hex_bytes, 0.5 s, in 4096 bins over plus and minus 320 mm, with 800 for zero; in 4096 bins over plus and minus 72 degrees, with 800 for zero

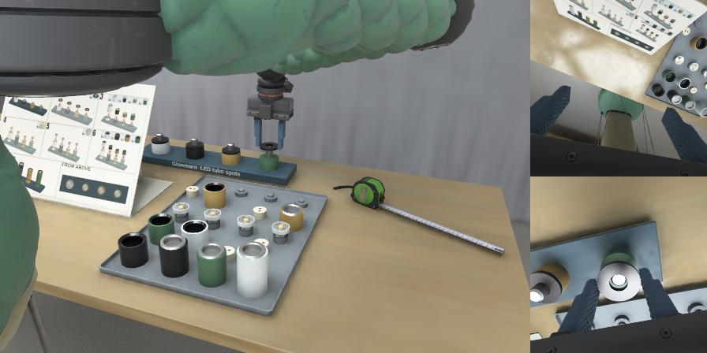R 18 417 1092, 0 100 0, 95 0 -32, 49. L -439 28 852, 0 100 0, 99 0 -16, 110. Camera 511, 1 43 90, 100 -1 0

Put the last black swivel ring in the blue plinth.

80180389C800800800A7E8007FF800800800800000
